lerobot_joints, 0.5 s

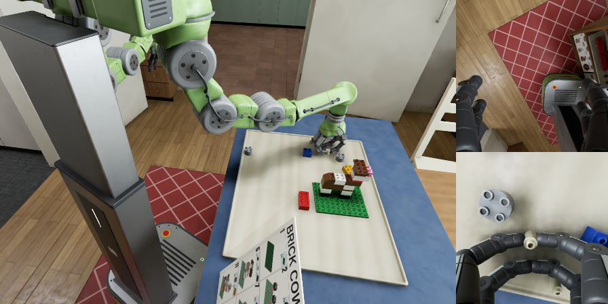R joints 30 22 40 34 141 118 -25, 547 -466 872, 0 0 -100, -71 70 0, 10, tips 19 -14 130, 18 12 130, -18 4 129, -18 -5 129. L joints 22 -10 90 33 122 146 -170, 490 358 997, 0 0 -100, 0 -100 0, 126, tips 18 74 147, 18 -74 147, -18 -74 147, -18 74 147. Torso joints 740. Base. Camera -371 -637 1580, 62 44 -65, 58 -81 1
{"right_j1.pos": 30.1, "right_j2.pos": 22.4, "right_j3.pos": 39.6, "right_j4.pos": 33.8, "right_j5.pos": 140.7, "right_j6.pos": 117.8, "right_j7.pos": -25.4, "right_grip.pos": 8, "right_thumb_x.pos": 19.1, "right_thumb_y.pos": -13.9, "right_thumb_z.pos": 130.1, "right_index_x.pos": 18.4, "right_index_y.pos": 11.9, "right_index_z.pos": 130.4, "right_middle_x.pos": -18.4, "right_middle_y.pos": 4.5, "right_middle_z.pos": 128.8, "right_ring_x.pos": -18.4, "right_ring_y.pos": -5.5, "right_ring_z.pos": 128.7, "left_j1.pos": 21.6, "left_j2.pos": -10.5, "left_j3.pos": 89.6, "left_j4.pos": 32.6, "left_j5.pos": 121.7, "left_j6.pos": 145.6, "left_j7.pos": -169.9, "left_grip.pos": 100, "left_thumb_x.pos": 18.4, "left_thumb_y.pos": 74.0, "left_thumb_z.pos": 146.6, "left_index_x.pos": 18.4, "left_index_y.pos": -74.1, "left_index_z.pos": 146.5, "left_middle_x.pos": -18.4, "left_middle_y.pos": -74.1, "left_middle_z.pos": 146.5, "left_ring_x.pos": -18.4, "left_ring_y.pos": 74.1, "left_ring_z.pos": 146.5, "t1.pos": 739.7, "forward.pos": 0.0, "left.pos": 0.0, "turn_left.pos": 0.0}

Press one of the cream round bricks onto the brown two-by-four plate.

{"right_j1.pos": 32.1, "right_j2.pos": 18.4, "right_j3.pos": 47.4, "right_j4.pos": 34.9, "right_j5.pos": 136.3, "right_j6.pos": 125.3, "right_j7.pos": -30.5, "right_grip.pos": 0, "right_thumb_x.pos": 17.9, "right_thumb_y.pos": 6.0, "right_thumb_z.pos": 117.1, "right_index_x.pos": 18.4, "right_index_y.pos": -17.1, "right_index_z.pos": 108.3, "right_middle_x.pos": -18.4, "right_middle_y.pos": -19.9, "right_middle_z.pos": 108.3, "right_ring_x.pos": -18.4, "right_ring_y.pos": 19.1, "right_ring_z.pos": 108.2, "left_j1.pos": 21.6, "left_j2.pos": -10.6, "left_j3.pos": 89.7, "left_j4.pos": 32.6, "left_j5.pos": 121.7, "left_j6.pos": 145.7, "left_j7.pos": -169.9, "left_grip.pos": 100, "left_thumb_x.pos": 18.4, "left_thumb_y.pos": 74.0, "left_thumb_z.pos": 146.6, "left_index_x.pos": 18.4, "left_index_y.pos": -74.1, "left_index_z.pos": 146.5, "left_middle_x.pos": -18.4, "left_middle_y.pos": -74.1, "left_middle_z.pos": 146.5, "left_ring_x.pos": -18.4, "left_ring_y.pos": 74.1, "left_ring_z.pos": 146.5, "t1.pos": 739.8, "forward.pos": 0.0, "left.pos": 0.1, "turn_left.pos": 0.0}
